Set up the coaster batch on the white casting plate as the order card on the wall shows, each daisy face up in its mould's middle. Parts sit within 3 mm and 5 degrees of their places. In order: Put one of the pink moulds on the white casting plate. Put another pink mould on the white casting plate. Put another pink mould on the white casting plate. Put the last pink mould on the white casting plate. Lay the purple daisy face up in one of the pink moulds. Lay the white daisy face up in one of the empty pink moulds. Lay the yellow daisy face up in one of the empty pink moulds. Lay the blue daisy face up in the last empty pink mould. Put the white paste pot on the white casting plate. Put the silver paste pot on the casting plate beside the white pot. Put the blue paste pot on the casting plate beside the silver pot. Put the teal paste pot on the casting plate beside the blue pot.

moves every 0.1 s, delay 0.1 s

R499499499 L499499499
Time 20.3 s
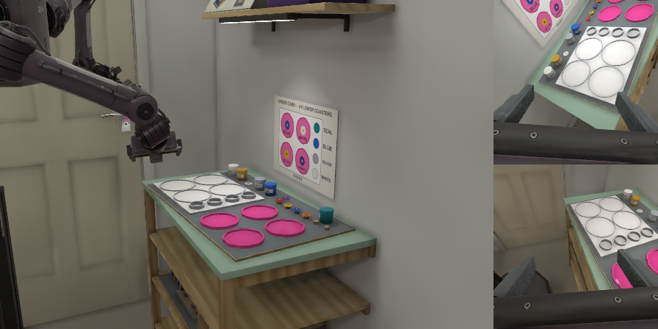C516 R437584570485550586597492522110e387510476 L399574712579558478448543426110e347461713

B500500503
B501500510
B501500519
B502501529
B503501538
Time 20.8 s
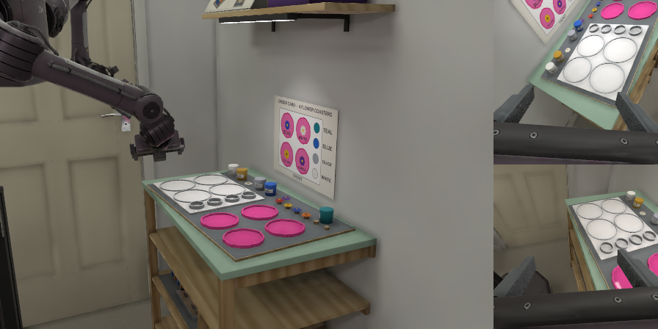C516 R439584578479550584596492528110e394510480 L391574717580558484453543423110e341461714

B503501547
B503502555
B504502561
B505502567
B505502572
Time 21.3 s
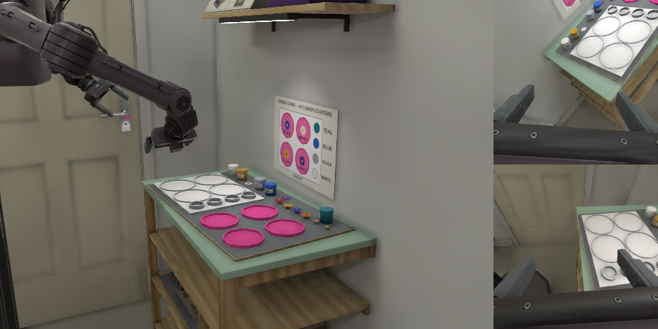C516 R440584602463550578588492547110e417510499 L366574729582558500469542415110e315461716

B505502576
B505502577
B505502579
B506502580
B506502579
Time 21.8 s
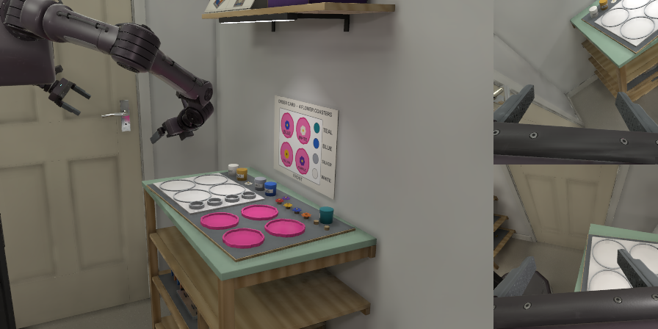C516 R434584638441550564570492571110e442510532 L325574737578558524496542410110e281461710

B505503576
B504503573
B504502568
B504501563
B504501556
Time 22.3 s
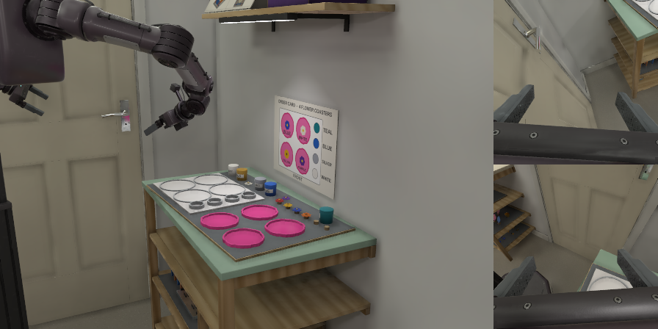C516 R418583668426550546549492587110e455510568 L286574734569558544521542412110e252461695

B504501549
B503501540
B502501532
B501501522
B501500512
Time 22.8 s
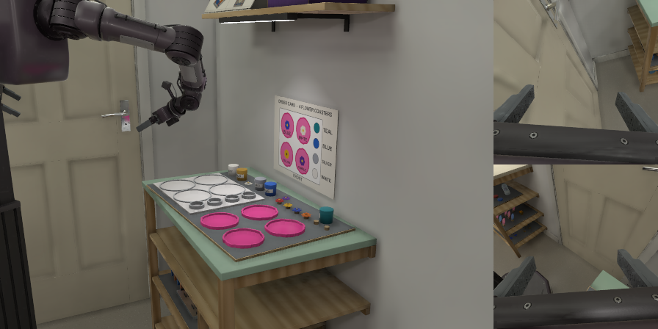C516 R407584681420550534536492593110e458510588 L267574728562558553533542416110e238461685

hold
hold
hold
hold
hold
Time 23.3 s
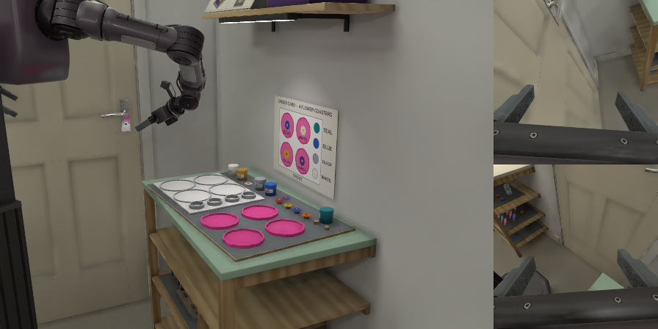C516 R407584682420550534535492593110e458510588 L267574728561558554533542416110e238461684

hold
hold
hold
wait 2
L500501499
Re500503500 L500503499e500504500
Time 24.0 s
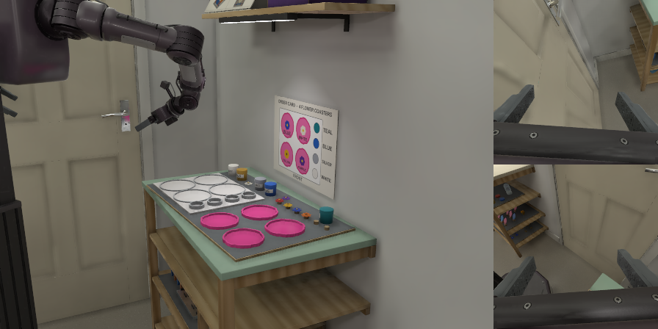C516 R407584682420550534535492593110e458510588 L267574728561558554533542416110e238461684

Re501505499 L500505498e501506500
R500498499e501505499 L500507498e501508500
Re501506498 L500509498e500510500
Re501508498 L501511498e500512500
Re501509497 L501513499e500514500
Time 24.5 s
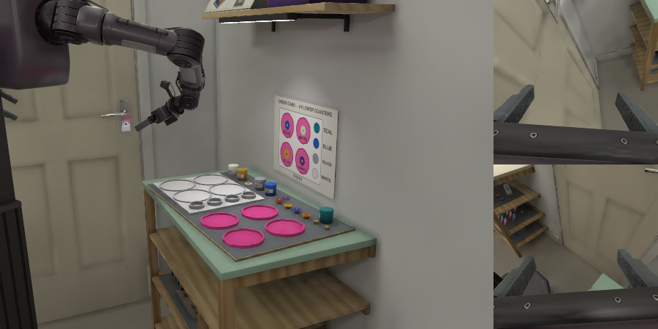C516 R407583682420550534535492593110e459513587 L267578727561558554533542416110e238466684

Re502510497 L500515499e500516500
R500499498e502512497 L500517499e500518500
Re502512496 L500517498e501518500
Re502513497 L500518498e501519500
Re501514497 L500520498e500521500
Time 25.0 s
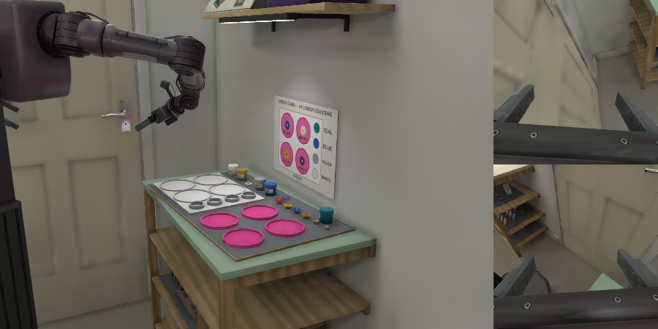C516 R407583682420550534535492593110e460519584 L267588728561558554533542416110e238476684

Re501514497 L500521499e500521500
Re501515497 L500521499e500522500
Re501515498 L500521499e500521500
Re501515498 L501520499e500521500
Re501515498 L501520498e500521500
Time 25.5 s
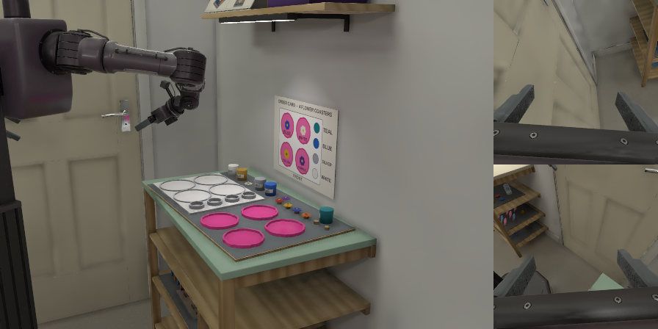C516 R407583682420550534535492593110e460527581 L267600728561558554533542416110e238488684

Re501515498 L500520498e500521500
Re501515499 L500519499e501521500
Re501515499 L500518499e501520500
Re500514499 L500517498e501518500
Re500513500 L500516498e500517500
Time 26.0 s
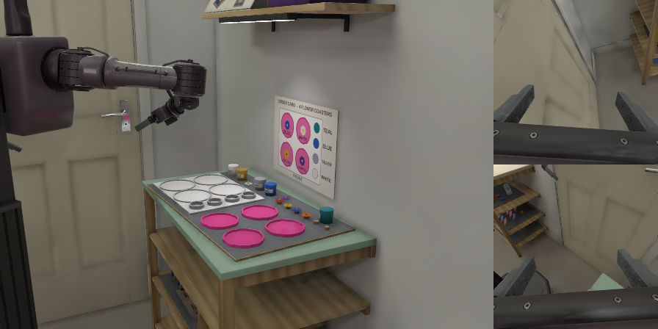C516 R407583682420550534535492593110e461535580 L267611728561558554534542416110e238499684

R500500498e500511501 L500514499e500515501
Re500510501 L500513499e500513501
R500500499e500508501 L500511499e500512500
Re500507501 L500508499e500509500
Re500505501 L500506499e500507500
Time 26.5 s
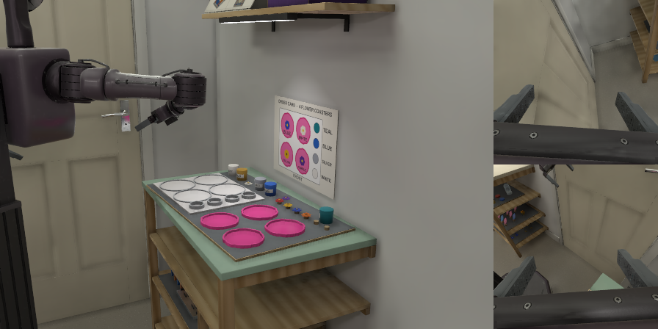C516 R407583682420550534535492593110e461540579 L267619728561558554534542416110e238506684

L501504498e500505500
L501502498
hold
hold
R501501498500501500460
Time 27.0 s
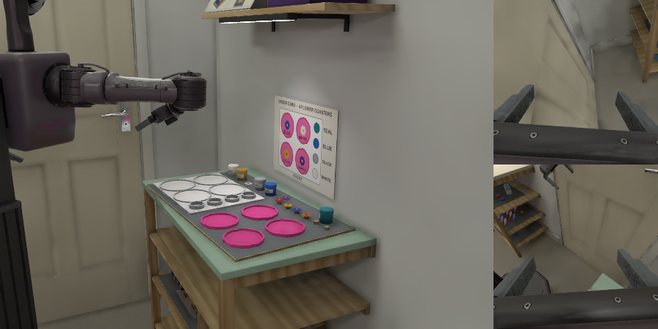C516 R407583682420550534535492593110e461541579 L267620727561558554533542416110e238507684

R504503496500504500460
R509504494499508500460
R515506492499512501500
R518509490499516501500
R520510488498518501460
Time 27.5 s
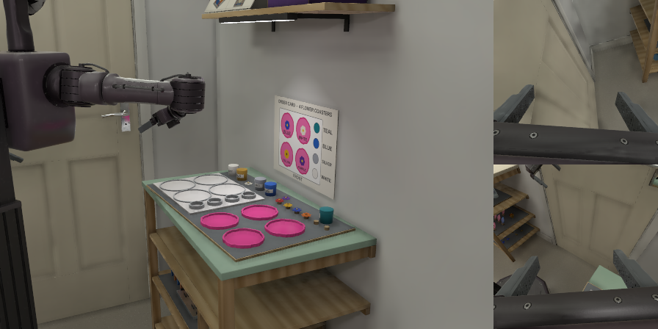C516 R413586679427550547551494586085e460542568 L267620727561558554533542416110e238508684

R521510488498518501460
R521510489498518501460
R521510489498519501460
R521510488498519500460
R521510488498518500469
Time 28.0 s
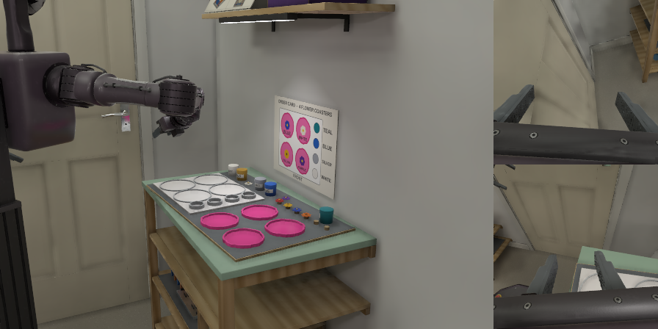C516 R425593673449552569580498560028e455541550 L267620727561558554533542416110e238508684

R521510488498518501500
R522511487498518501500
R522510487498518501500
R522510487498518500500
R522510487498518500500
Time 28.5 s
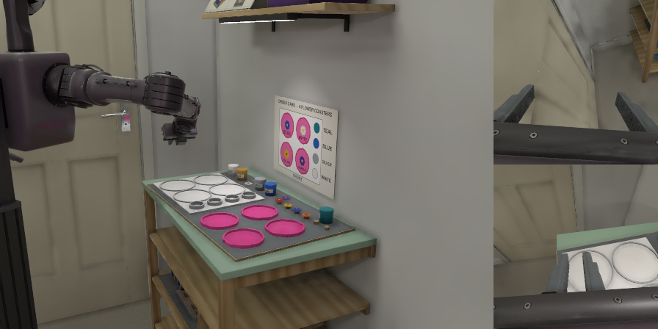C516 R436598667472554579595501533018e449537539 L267620727561558554533542416110e238508684

R522510487499519501500
R522511487498519501500
R522510486498518500500
R521510486498518500500
R522511485498518501500
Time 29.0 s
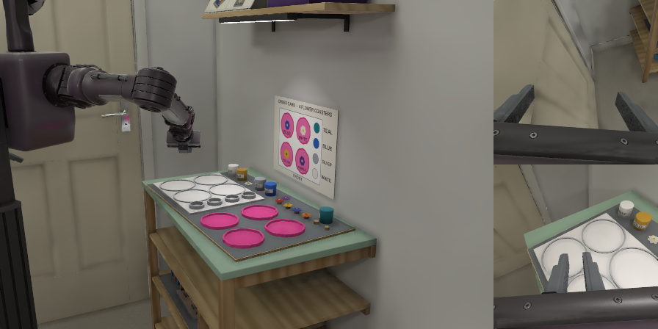C516 R449604660500557582600503498018e445534533 L267620727561558554533542416110e238508684

R522510485498518501500e496501495
R522510485498518501500
R522510486498518500500
R521511485498519500500
R521510484498519501500
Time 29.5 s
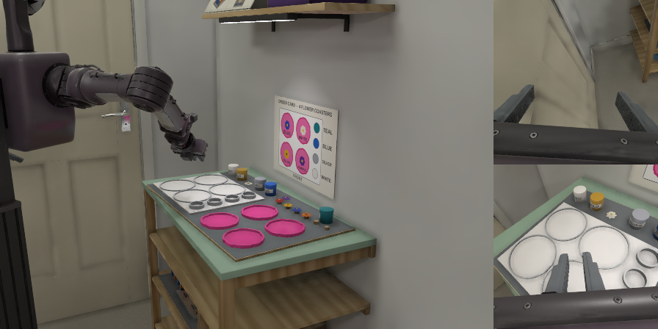C516 R461610653527560575593504464018e444534532 L267620727561558554533542416110e238508684

R521510484498518501500
R521510484498518500500
R521510484498518500500
R521510484498518501500
R522511483498518501500
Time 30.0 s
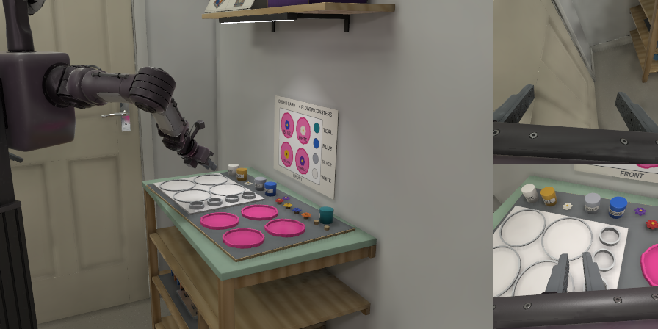C516 R472615644550563559575503434018e445535534 L267620727561558554533542416110e238508684

R524512482498519500500
R526514482498519500500
R531519481498517501500
R537523481498516501500
R538526483498512500500
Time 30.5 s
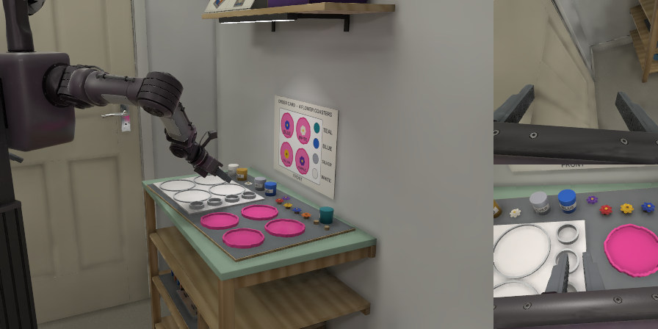C516 R489625635565566537549501413018e449538539 L267620727561558554533542416110e238508684

R536526487499507500500
R528520490
R518512494
R508505497
hold
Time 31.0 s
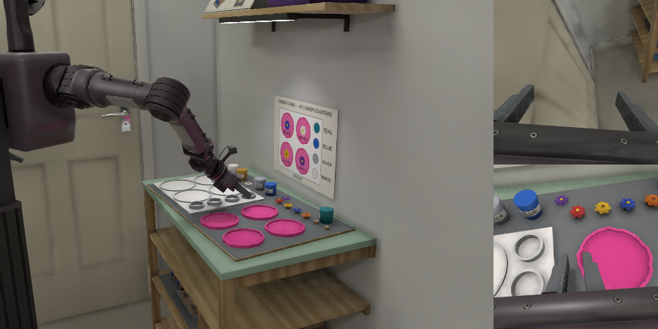C516 R502634631567566533544500410018e452541544 L267620727561558554533543416110e238508684

hold
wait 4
R499499498
hold
hold
hold
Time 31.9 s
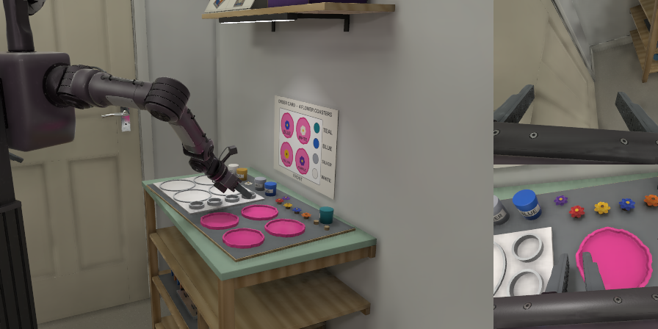C516 R502634630567566533544500410018e451541543 L267620727561558554533543416110e238508684

R506509501
R511518504500501500500
R510520504
R507516503
R503509500 L499499499
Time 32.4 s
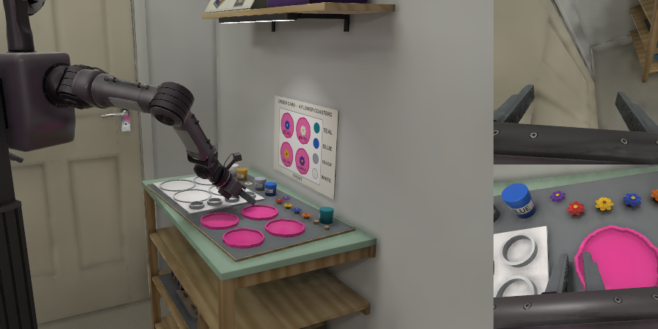C516 R506643632568566532543500410018e454545549 L267620727561558554533542416110e238508684

hold
hold
R499499500500500500493
R500499500
hold
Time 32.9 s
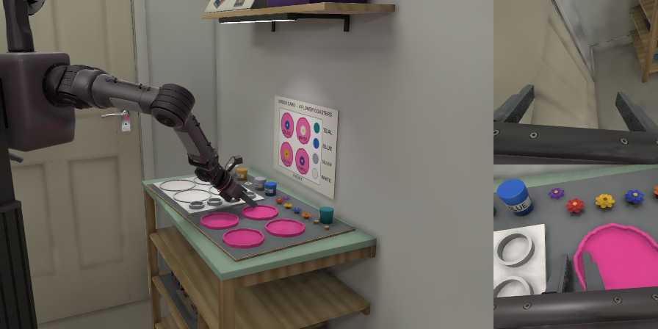C516 R506643632568566532543500410018e454546549 L267620727561558554533543416110e238508684

hold
hold
R499499499500500500496
hold
R500500499500500500497
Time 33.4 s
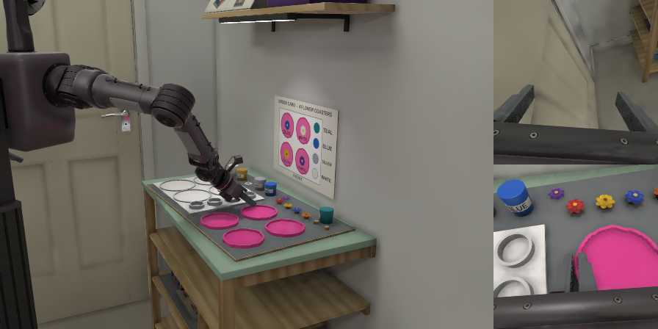C516 R506643632568566532543500410007e454546549 L267620727561558554533543416110e238508684

hold
hold
R500500499500500500504
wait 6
R498488502
R495477507500498500500
R488474520500496500500
